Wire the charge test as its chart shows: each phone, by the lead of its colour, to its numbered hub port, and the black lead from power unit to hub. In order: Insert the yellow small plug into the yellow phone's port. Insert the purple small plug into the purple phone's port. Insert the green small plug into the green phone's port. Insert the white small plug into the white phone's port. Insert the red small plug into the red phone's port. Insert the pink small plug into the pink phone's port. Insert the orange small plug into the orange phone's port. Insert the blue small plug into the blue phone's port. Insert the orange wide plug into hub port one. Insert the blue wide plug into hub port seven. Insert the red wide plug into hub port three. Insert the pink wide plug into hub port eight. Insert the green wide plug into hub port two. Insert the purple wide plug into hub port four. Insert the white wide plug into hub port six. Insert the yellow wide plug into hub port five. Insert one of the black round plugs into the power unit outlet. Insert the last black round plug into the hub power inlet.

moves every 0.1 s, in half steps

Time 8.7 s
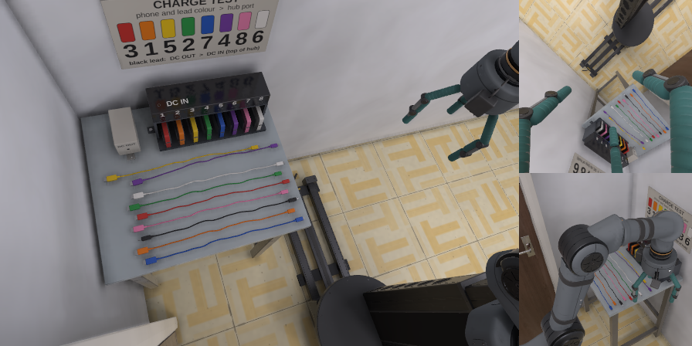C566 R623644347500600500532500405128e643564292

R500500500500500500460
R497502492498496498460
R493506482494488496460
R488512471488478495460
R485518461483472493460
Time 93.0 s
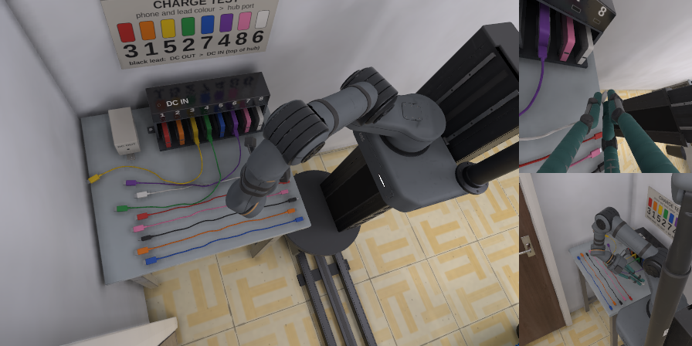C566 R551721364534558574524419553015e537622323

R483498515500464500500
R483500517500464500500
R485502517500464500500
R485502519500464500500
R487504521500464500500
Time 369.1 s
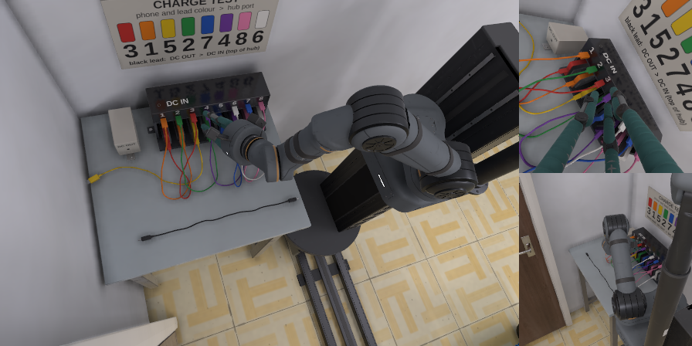C566 R499703372447557563463418544028e568610326

R424496471500462500500
R422496469500462500500
R422496469498462500500
R422496471498462500500
R422494469498462502500
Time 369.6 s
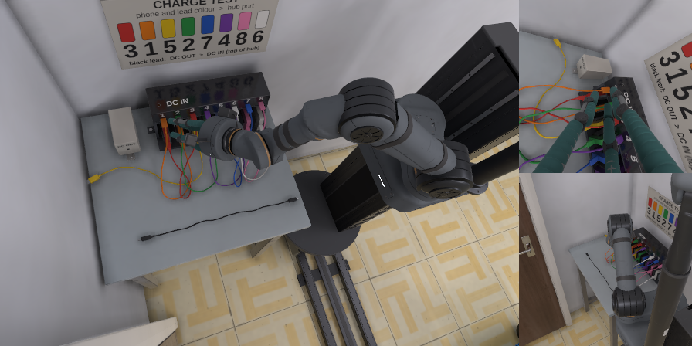C566 R478702363430557542450418529028e565611331

R422494469498462502500e496526526
R420496471498460500500
R424498473498462500500
R430504479498466502500e482540529
R437506482498470502500e470530526
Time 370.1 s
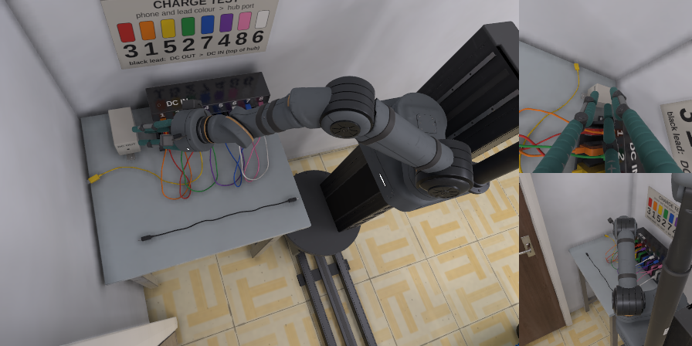C566 R456701356419557515444418509028e561620337

R433512482500468502500
R425522481500464500500
R419522481498462500500
R419528485496462500500
R419528487496460500500
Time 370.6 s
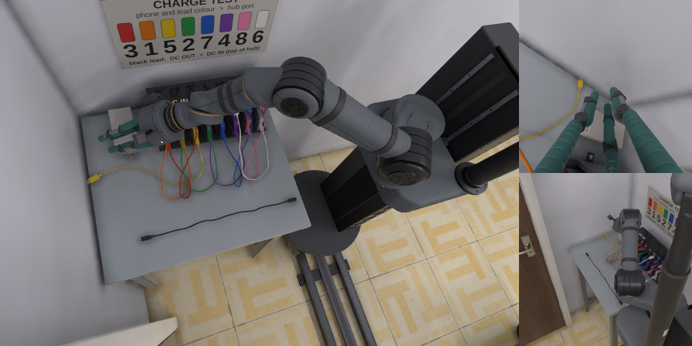C566 R437706351418557492443418493028e540624348

R421528487498460500500
R425534489498462500500
R431540489496464500500
R454544495498472500500
R480544499498484500500
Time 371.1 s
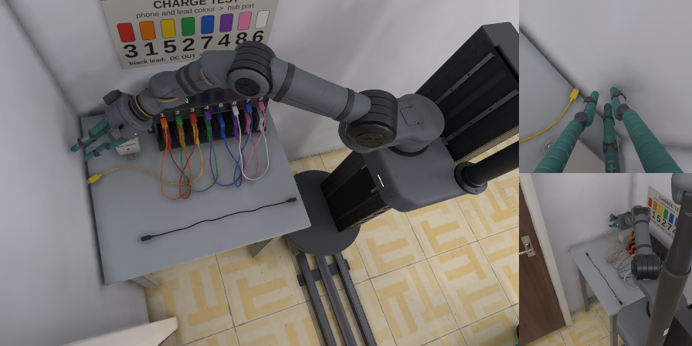C566 R419716349426558467447419475028e520636366

R496528496498494502500
R500512498
hold
hold
hold
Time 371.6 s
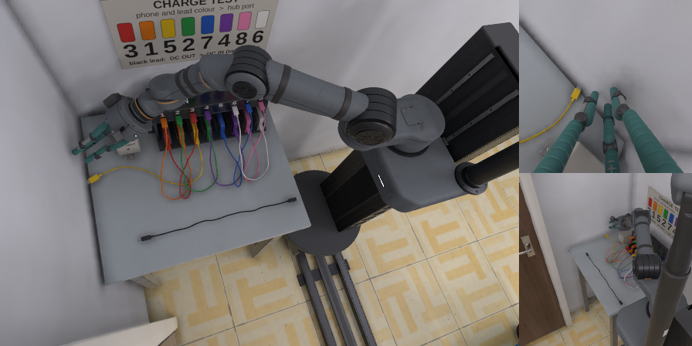C566 R418720348426557464449418475028e519641367

hold
R505516488
R512532477
R514538471
R514538471e508532471
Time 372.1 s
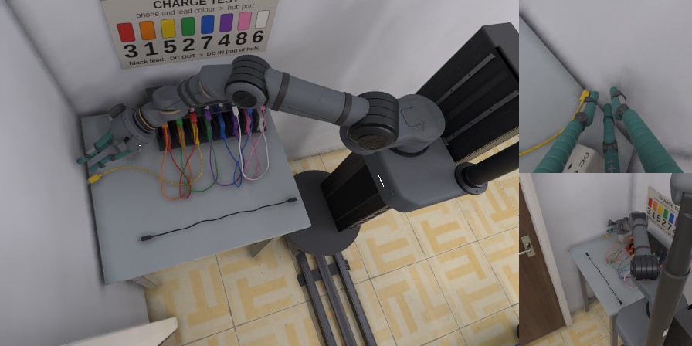C566 R421726343426557464449418475028e519644364

R512542473
R512546477
R507538487
R504524494
R502514498
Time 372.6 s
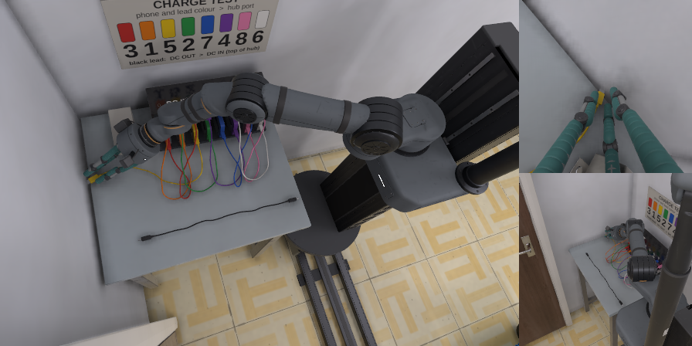C566 R423735339426557464449418475028e520653360

R502510498
R500510500
R500510500500500500472
R500506500
R500506500
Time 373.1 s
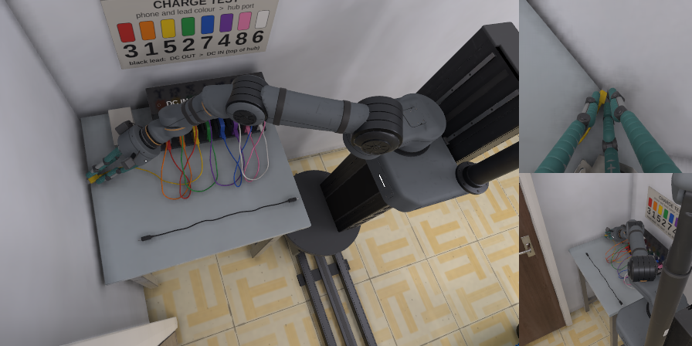C566 R423737339426557464449418475022e520655360

hold
hold
hold
hold
hold
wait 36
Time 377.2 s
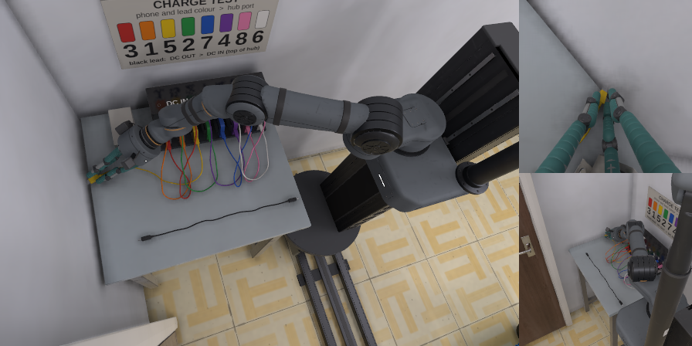C566 R423738339426557464449418475020e520655360

hold
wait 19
R504502494
R507500489
R515500479
R522500470
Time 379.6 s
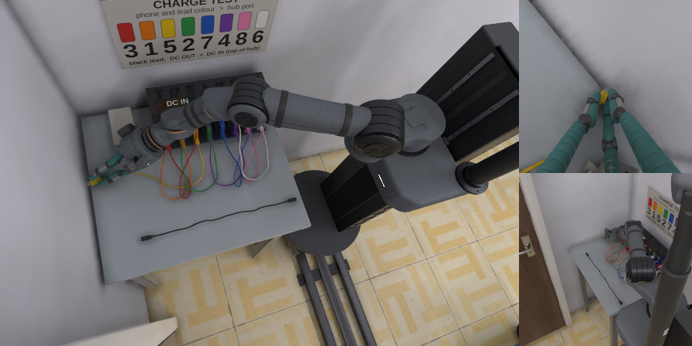C566 R425738336426557464448418475019e521654358

R528500464
R530500462
R530500464
R528500466
R522502472e518496475
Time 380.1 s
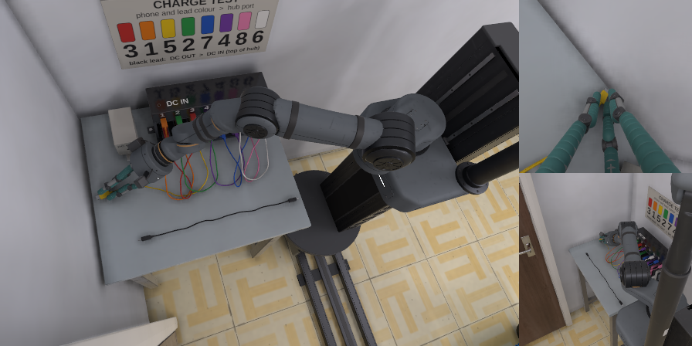C566 R433738327426557464449418475019e526651350

R517504479e519502479
R509504487e507502489
R504504494500500500513
R500500498
R500496500
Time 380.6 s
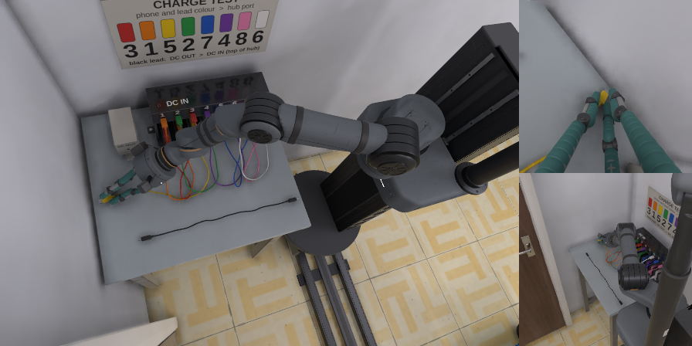C566 R435737324426557464449418475026e528651347

R500496500
hold
hold
hold
hold
hold
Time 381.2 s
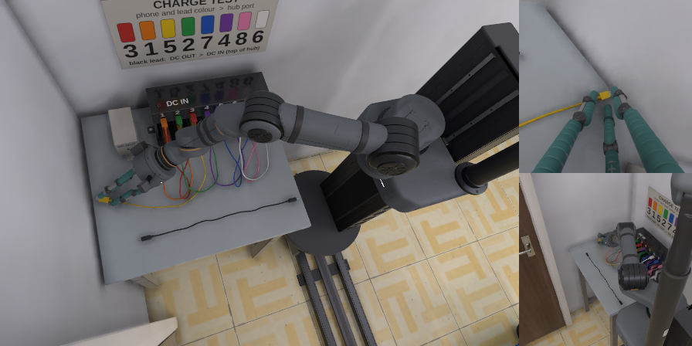C566 R435737324426557464449418475032e528650347

Re486490505
hold
hold
hold
hold
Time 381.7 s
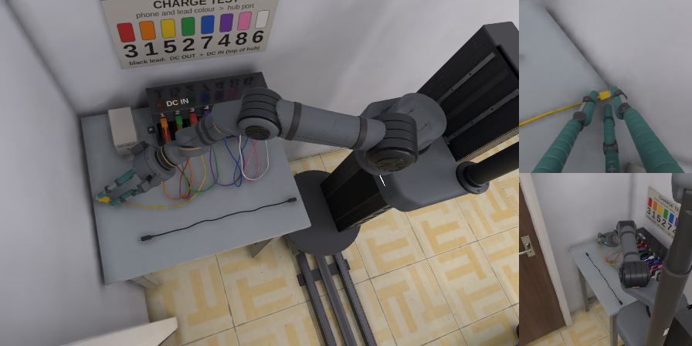C566 R435737325426557464449418475032e526648348

hold
hold
hold
R498500498500508500500
R498498496500516500500
R495496492500524500500
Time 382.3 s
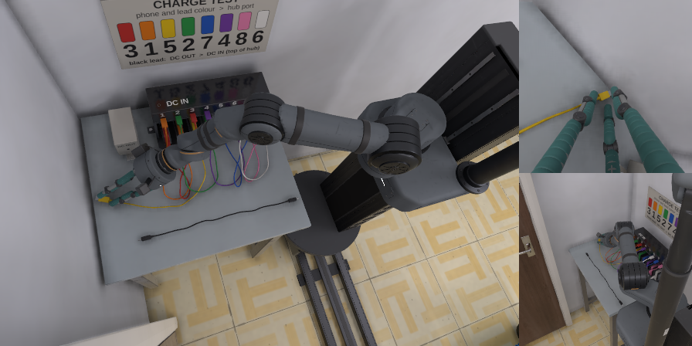C566 R435737324424557470447418479032e528648345

R493496492500532500500
R494496494502536500500
R496496496502536500500
R498498496502532500500
R498500498500526500500
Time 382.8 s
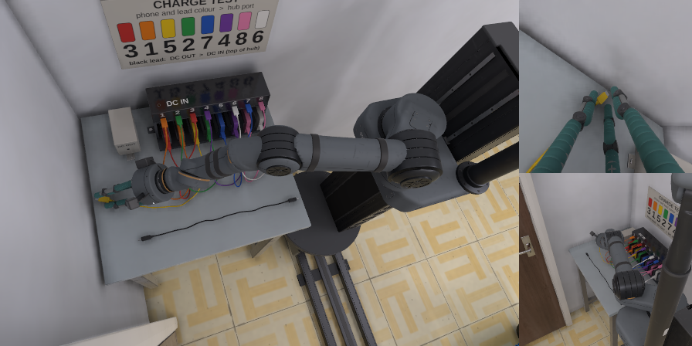C566 R434736322419558493442418495032e537653330

R498498500500522502500
R498498498500520502500
R498500496500522500500
R498502504502520500500
R500504506502512500500
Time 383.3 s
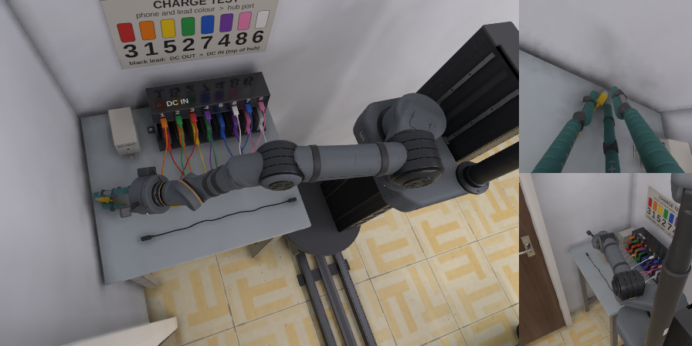C566 R433737322419558507443418506032e538655323

hold
hold
hold
hold
R500502498500500498497
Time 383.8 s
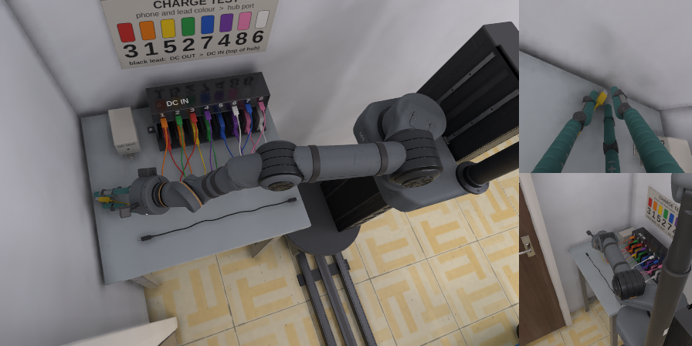C566 R433736322419557508443418506032e537655322

hold
R500502502
R500500504500500500512
hold
hold
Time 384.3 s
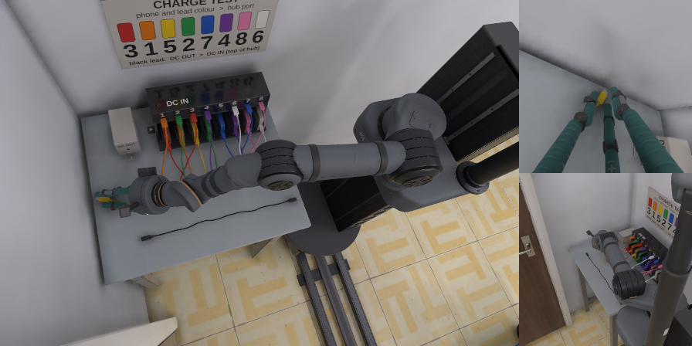C566 R433736322419558508442418506029e537654322

hold
hold
hold
hold
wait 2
R502502504
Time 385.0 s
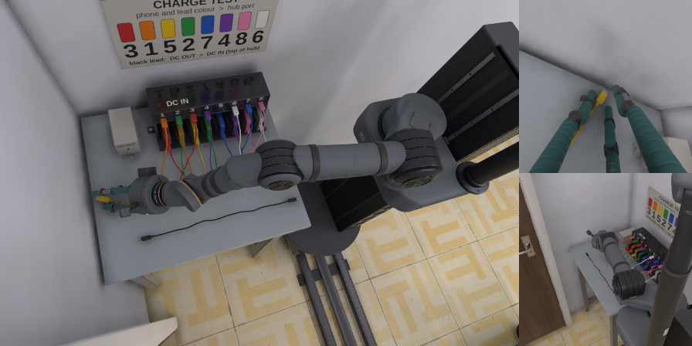C566 R433736322419558508442418506041e537654322

R502502506
R503502508
R501500508
R500496506
R498490504500500500488
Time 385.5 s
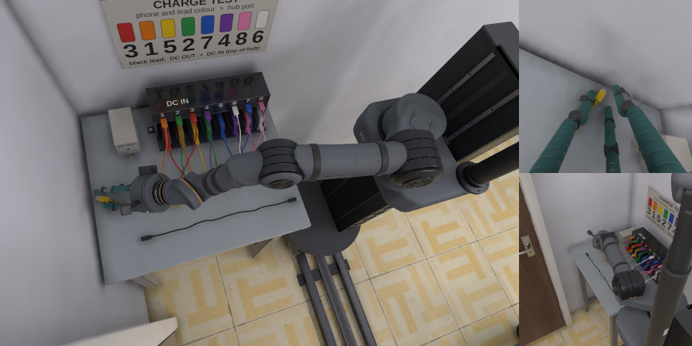C566 R434736323419558508442419506041e537654323

R498486498
R500486496
R507492489
R513498487
hold
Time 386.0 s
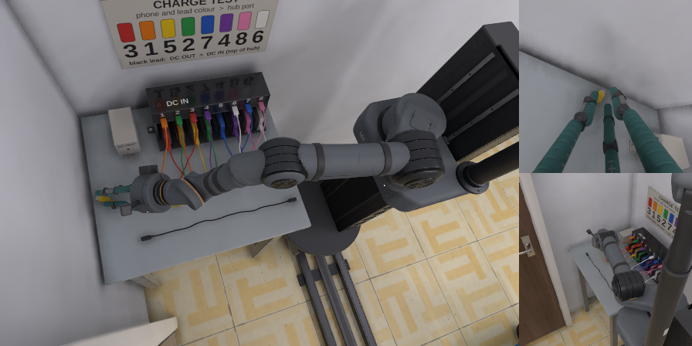C566 R435734322419558508442419506029e538652322

R504500498
hold
hold
R492506501502500502500
R486514501
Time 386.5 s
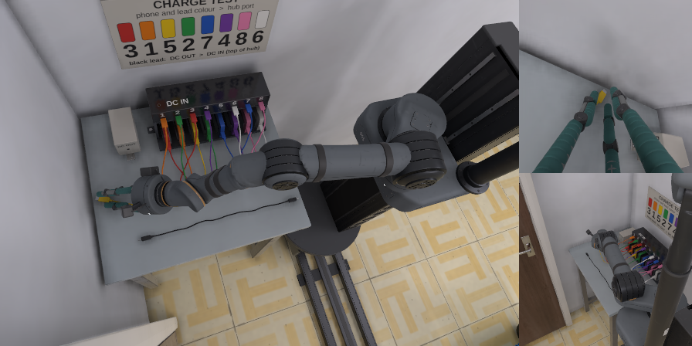C566 R435734321419558508442418506029e538652321

R488516501
R494512500
R500508498
R500508498500500502471
R500506500
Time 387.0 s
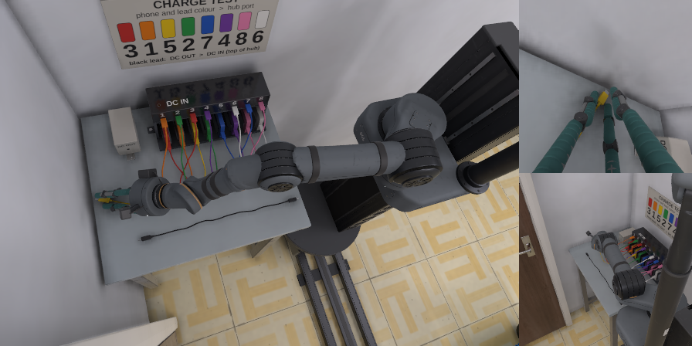C566 R433737321418557509443418505028e537656322

R500506502
hold
R500504502
hold
hold
